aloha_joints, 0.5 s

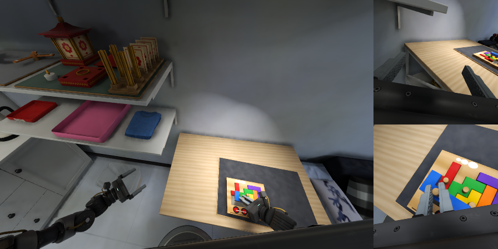R joints -27 53 -37 110 12 -18 -145, 295 -331 102, 65 28 -71, 39 -92 0, 13. L joints 15 47 -75 77 26 38 -137, 440 232 159, 58 -81 -7, -82 -58 -3, 110. Torso joints 945. Base. Camera 130 -8 882, 69 -7 -72, -10 -100 0
[0.259, 0.815, -1.312, 1.348, 0.448, 0.663, -2.384, 1.00, -0.476, 0.926, -0.653, 1.920, 0.214, -0.321, -2.538, 0.11, 0.945, 0.000, 0.000, 0.000]

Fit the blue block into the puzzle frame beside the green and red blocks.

[0.259, 0.815, -1.312, 1.348, 0.448, 0.663, -2.385, 1.00, -0.459, 0.912, -0.677, 1.871, 0.191, -0.263, -2.571, 0.07, 0.945, 0.000, 0.000, 0.000]
